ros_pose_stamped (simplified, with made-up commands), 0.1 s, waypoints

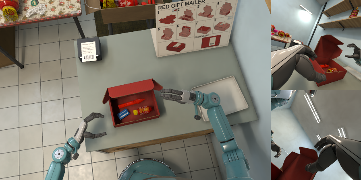R 483 -126 997, 34 90 -29, 1 30 95, 68, tips 15 6 124, 22 88 125, 4 88 125. L 421 176 901, 5 -95 -31, -97 3 -22, 67, tips 15 -6 125, 21 -88 126, 4 -88 126. Base. Camera 235 53 1952, 30 -6 -95, -18 -98 0
right_pose: {position: {x: 0.4826, y: -0.1261, z: 0.9974}, orientation: {x: 0.103, y: 0.796, z: 0.580, w: 0.137}}
right_gripper: {position: 0.0675}
right_thumb: {thumb_x: 0.0154, thumb_y: 0.0055, thumb_z: 0.1244}
right_index: {index_x: 0.0215, index_y: 0.0881, index_z: 0.1254}
right_middle: {middle_x: 0.0037, middle_y: 0.0881, middle_z: 0.1251}
left_pose: {position: {x: 0.4208, y: 0.1762, z: 0.9007}, orientation: {x: 0.518, y: -0.624, z: 0.469, w: 0.351}}
left_gripper: {position: 0.0672}
left_thumb: {thumb_x: 0.0148, thumb_y: -0.0059, thumb_z: 0.1247}
left_index: {index_x: 0.0208, index_y: -0.0879, index_z: 0.1257}
left_middle: {middle_x: 0.0039, middle_y: -0.0884, middle_z: 0.1258}
base: {forward: 0.0000, left: 0.0000, turn_left: 0.000}

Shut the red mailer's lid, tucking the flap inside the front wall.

right_pose: {position: {x: 0.4960, y: -0.1428, z: 0.9929}, orientation: {x: 0.142, y: 0.797, z: 0.583, w: 0.069}}
right_gripper: {position: 0.0676}
right_thumb: {thumb_x: 0.0155, thumb_y: 0.0053, thumb_z: 0.1244}
right_index: {index_x: 0.0206, index_y: 0.0882, index_z: 0.1250}
right_middle: {middle_x: 0.0039, middle_y: 0.0875, middle_z: 0.1251}
left_pose: {position: {x: 0.4312, y: 0.2048, z: 0.9104}, orientation: {x: 0.477, y: -0.654, z: 0.496, w: 0.316}}
left_thumb: {thumb_x: 0.0149, thumb_y: -0.0066, thumb_z: 0.1247}
left_index: {index_x: 0.0207, index_y: -0.0873, index_z: 0.1257}
left_middle: {middle_x: 0.0040, middle_y: -0.0879, middle_z: 0.1258}
base: {forward: 0.0005, left: 0.0000, turn_left: 0.000}
